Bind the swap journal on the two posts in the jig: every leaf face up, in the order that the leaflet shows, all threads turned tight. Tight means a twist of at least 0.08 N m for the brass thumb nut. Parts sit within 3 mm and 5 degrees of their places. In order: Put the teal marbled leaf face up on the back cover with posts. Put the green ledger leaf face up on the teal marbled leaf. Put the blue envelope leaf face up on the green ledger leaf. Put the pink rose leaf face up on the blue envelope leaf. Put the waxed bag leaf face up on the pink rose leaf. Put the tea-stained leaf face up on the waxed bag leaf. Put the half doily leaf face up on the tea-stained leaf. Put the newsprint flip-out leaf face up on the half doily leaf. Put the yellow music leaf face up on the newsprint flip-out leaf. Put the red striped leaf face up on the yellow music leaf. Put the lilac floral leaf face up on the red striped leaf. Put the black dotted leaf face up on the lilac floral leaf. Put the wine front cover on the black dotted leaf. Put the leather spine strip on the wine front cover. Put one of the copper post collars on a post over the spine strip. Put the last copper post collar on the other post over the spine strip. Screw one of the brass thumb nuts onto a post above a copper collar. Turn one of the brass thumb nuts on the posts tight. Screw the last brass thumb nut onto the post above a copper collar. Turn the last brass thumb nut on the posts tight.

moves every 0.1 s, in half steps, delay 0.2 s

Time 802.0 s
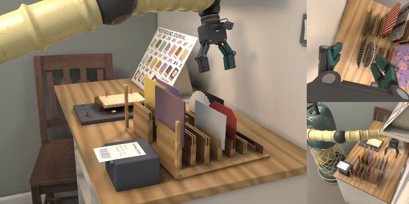C518 R555567538513594469409499459091e478506458

hold
hold
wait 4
R479502497500500500460
R453506495500500500460
R433512493500500500460
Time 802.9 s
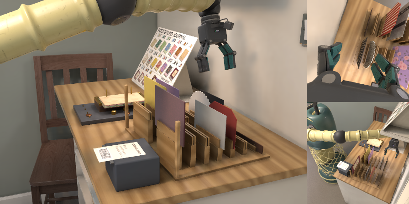C518 R555567538513594469409499459091e478506457

R426522492500500500460e506484452
R439542496500500500472
R457558497
R480564498
R492562500500500503500
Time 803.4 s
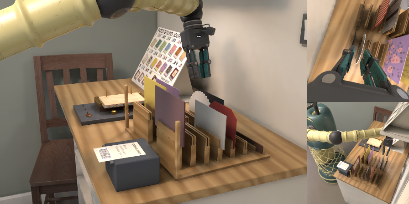C518 R539574536514594468409500459022e479503446

R497550500
R499538501
R500518500
hold
R500500500
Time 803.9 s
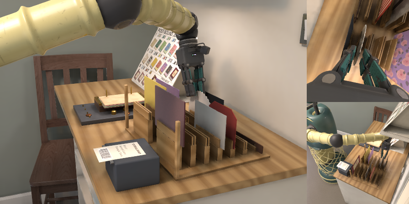C518 R537587536513594468409499459022e481508447

hold
hold
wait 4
R499500499500500500478
hold
hold
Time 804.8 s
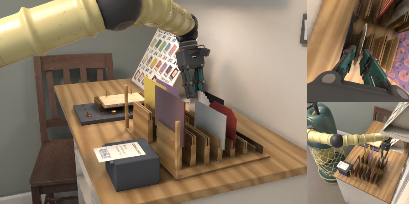C518 R537588536513594468409499459021e481508446

hold
R500498503
R500486503
R500470500
R500460500
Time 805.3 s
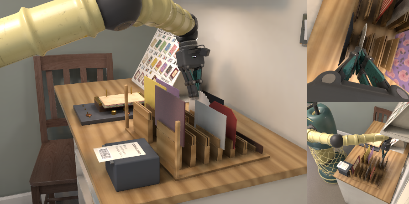C518 R537587536513594468409498459001e481508447

R497456500
R490446505504494501500
R481438507510488501500
R462452512519480503500
R446478518527472506500
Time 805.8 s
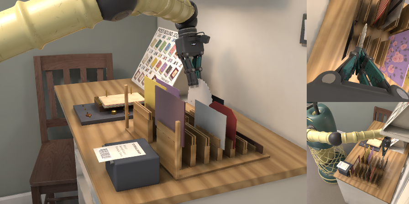C518 R535574537514595472411500455001e479501444

R437496522532466507500
R436498523534464507500e516518417
R435498522534464504500e516526417
R435500522534466501500
R435500522534464498500
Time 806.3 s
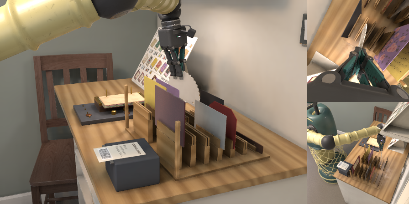C518 R519571543514599503428512432001e482501424

R435502522534464498500
R436504523534466495500
R436506523535466494500
R436508523535466491500
R436506523535466488500e509556449
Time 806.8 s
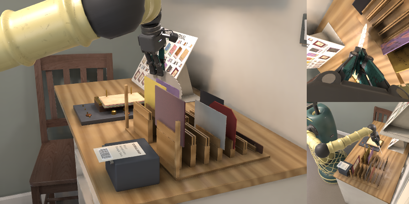C518 R501571548511592537453538420001e484509407

R436508523535468485500
R436510523535470485500
R436510523536472484500
R435512522536472481500
R435514522536474478500
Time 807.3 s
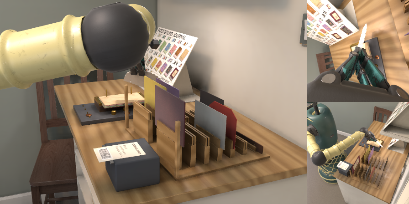C518 R484573555508575566482566427001e486522396

R435516522536474478500e507576477
R437522522534476480500
R447526517532480480500
R460532512523486486500
R475532507515492492500
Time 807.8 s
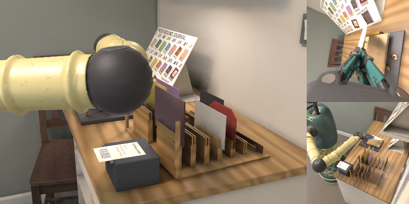C518 R468577560503550587510586450001e487541392

R490522505
hold
R499502501
hold
hold
hold
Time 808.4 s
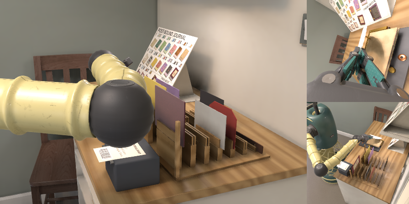C518 R465582561501544590515589457001e487551391

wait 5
R499514501
R499528501
R499532501
R499526501501500499500
R499522501
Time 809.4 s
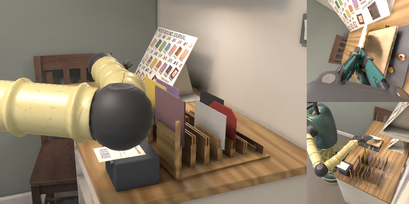C518 R464586561501544590515589456001e487555391

R500522500
R500524500
R500520500
R500512500
hold
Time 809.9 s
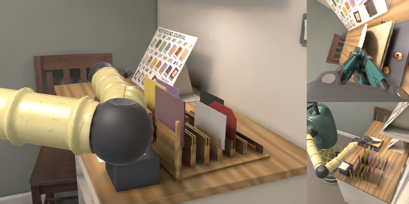C518 R464592561502543590515589457001e487561391

hold
hold
R500500500500500500510
R500500500500500500507
hold
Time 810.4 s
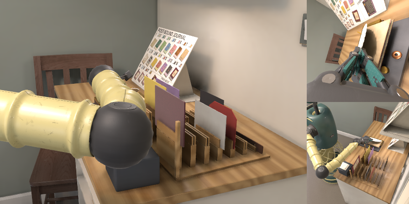C518 R464593561502543590515589457008e487561391

hold
R499494489
R498484466
R497472446
R498466434499500501500
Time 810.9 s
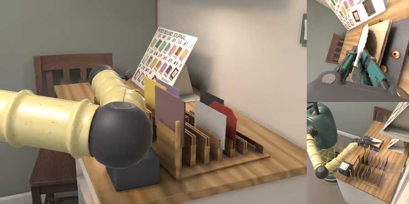C518 R464591558502543590515589457013e486559388

R508450437492504506505e484434440
R523430448481510512500
R536416460473516518511e488370481
R544408469468518520500e486368498
R549410469466522523506e485382505
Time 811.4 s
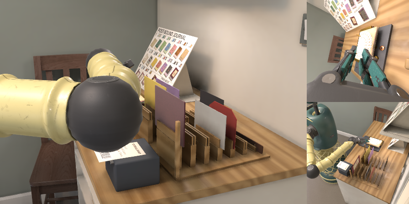C518 R469576543504553584505584446024e482538375

R555412466464524522500
R558420463463526520507
R562428461463528520500
R567438458464530519509
R571450454464532516500
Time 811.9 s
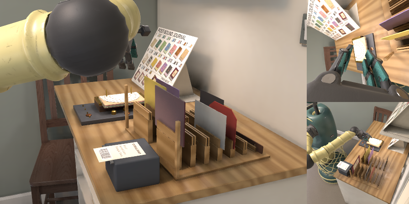C518 R484555533508578562476562425037e478511377

R577460451463532515510
R578472452464532510500e490450534
R585482448462536509510
R588494445464536508500
R593500441466536505509
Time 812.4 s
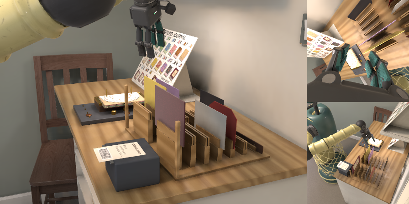C518 R505546520511595531447532421066e474497384

R592512443466534502500
R596520441467534500507
R593530444469534499500e508492548
R591536444469532496504e512502546
R589540443470530494500
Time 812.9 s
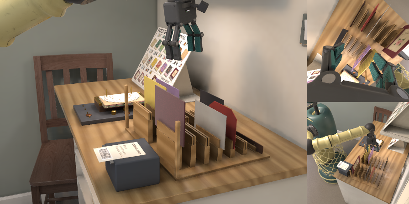C518 R529549504512599499424509436081e474491394

R585542448473526494503
R580540451476524494500
R563534460478520494500
R548524471484516494500
R528514484490510496500
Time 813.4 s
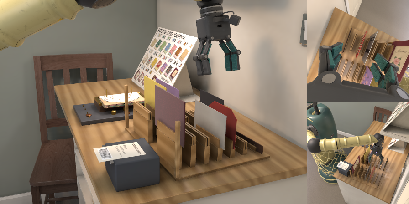C518 R551560490512596473411499455089e478494405

hold
hold
hold
hold
hold
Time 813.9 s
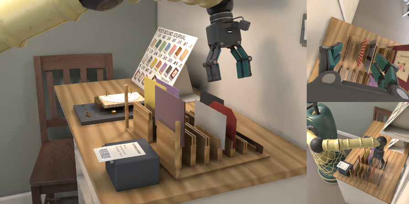C518 R554561488513594468409498459089e478495408

R500500500
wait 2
R479502500500500500460
R455506497500500500460
R435512495500500500460
R427520494500500500460
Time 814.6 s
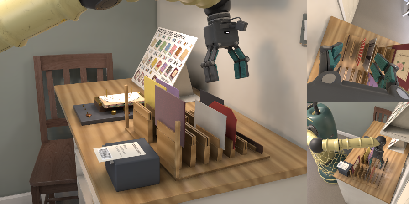C518 R550562488513594468409498459071e478493405

R439538496500500500474
R457554497
R477562498e512530489
R492560500e514532496
R499550499
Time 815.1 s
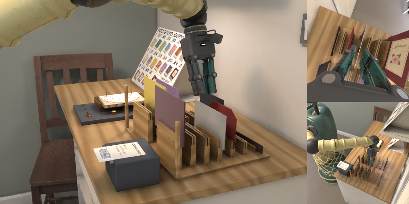C518 R536573487513594468409499458022e477495399

R500536500
R499518501
hold
hold
hold
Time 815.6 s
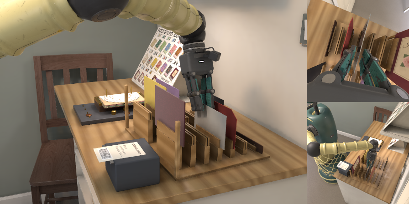C518 R536581487513594468409499459022e479498399

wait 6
R500500500500500500478
hold
hold
hold
R499498501
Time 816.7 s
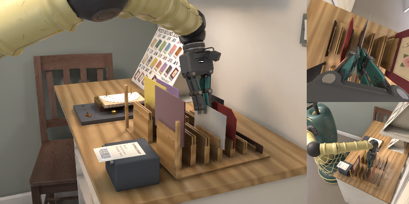C518 R536581487513594468409499459001e479498399

R499486501
R500470500
R500460500
R499456501
R495444506503496500500
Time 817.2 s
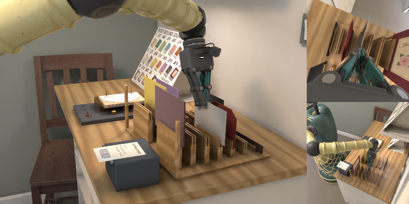C518 R536576487513594469409499459001e478496398

R488428513506492503500
R469420531514484502500
R453426549523476504500e487486472
R444432560529470504500e490496467
R441438562533466505500
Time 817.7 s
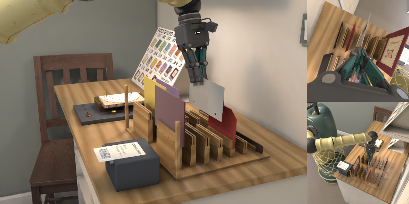C518 R530558493514597480414502448001e474490395

R437448564533466505500
R437454567533464503500
R437466567533464500500
R437476567534466498500
R438486565534466495500e511538475
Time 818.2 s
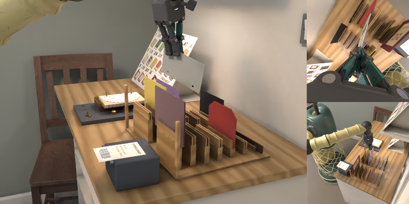C518 R514544510513598513434519427001e472491387

R438494565534466493500
R437508567534466493500
R437516567535466491500
R437526567535468488500
R437536564536470487500
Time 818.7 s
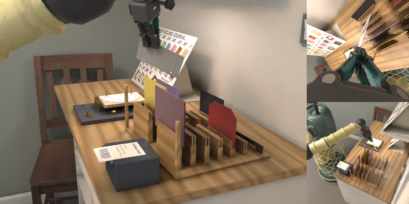C518 R497544528510588545461546420001e476500383

R435546566536470484500e522568493
R438554565535472483500e526574502
R440564564535474483500
R441568562533476481500
R442574558533478481500
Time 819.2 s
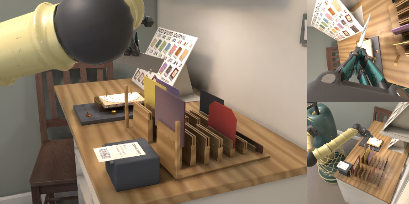C518 R480556545507569572489573432001e481516383

R446578554530480481500e524598524
R450578546528482484500
R457574539523486486500
R470560527517492491500
R484546515508496494500
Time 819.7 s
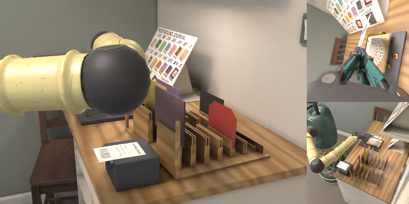C518 R467575558502547588512587453001e487541389

R493526505
R496510502501498499500
hold
hold
hold
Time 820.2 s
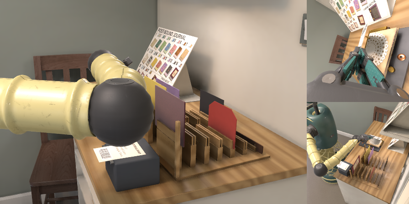C518 R464581560502544590515589457001e487550391

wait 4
R499518501
R499536501
R499538501501500501500
R499530501
R500526500
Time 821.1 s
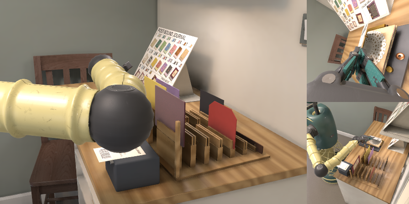C518 R464588560501543590515589457001e487555391

R500528500
R500518500
hold
hold
hold
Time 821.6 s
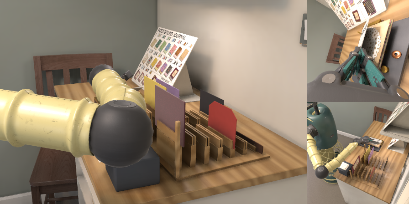C518 R464592560501543590515589457001e487560391

R500500500500500500510
R500500500500500500507
hold
R499500501
R500498497
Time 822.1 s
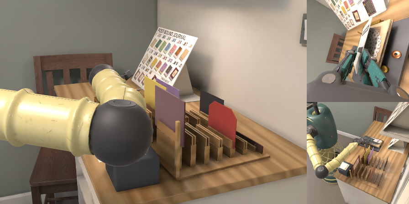C518 R464592560501543590515589457013e487560391

R499490477
R498480455
R497470438499502501500
R501464433494504503505
R513462447483510509500
